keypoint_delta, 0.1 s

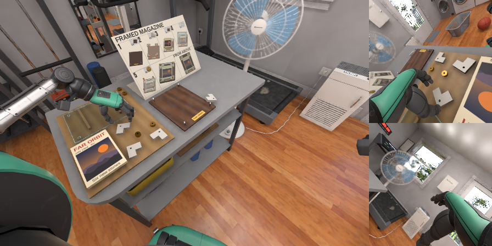R 461 293 255, 35 74 57, 28 -67 69, 96, tips 15 -12 123, 21 106 124, 4 106 125, -13 107 122, -28 104 102. L -274 433 406, 1 100 0, -98 1 -21, 57, tips 15 -11 125, 24 -82 125, 6 -83 125, -10 -40 66, -21 -39 60. Base. Head 19 42. Camera 1295, -3 75 66, 100 4 0

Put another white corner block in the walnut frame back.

R500500500t500500500i500500500m500500500r500500500l500500500 L499514500504500503496500498t500500500i500500500m500500500r500500500l500500500 B500500500 E500499
